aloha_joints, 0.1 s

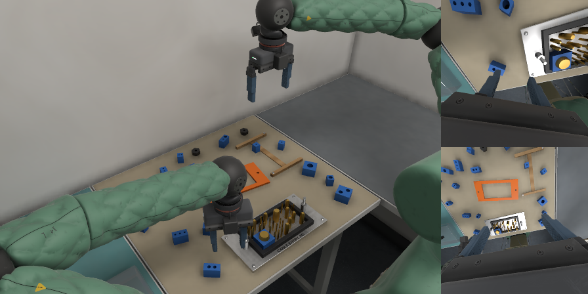R joints 126 40 -94 109 -58 98 -110, 632 -106 1143, 0 0 -100, 0 -100 0, 110. L joints 130 49 -119 142 112 -75 54, 455 167 888, -8 3 -100, -47 -88 1, 57. Torso joints 458. Camera -23 534 1653, 64 -47 -61, -60 -80 -1
[2.274, 0.858, -2.084, 2.477, 1.958, -1.309, 0.942, 0.52, 2.196, 0.692, -1.647, 1.898, -1.016, 1.718, -1.912, 1.00, 0.458]

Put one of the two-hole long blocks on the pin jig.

[2.254, 0.942, -2.121, 2.482, 1.902, -1.377, 0.703, 0.52, 2.195, 0.692, -1.648, 1.898, -1.016, 1.718, -1.912, 1.00, 0.458]
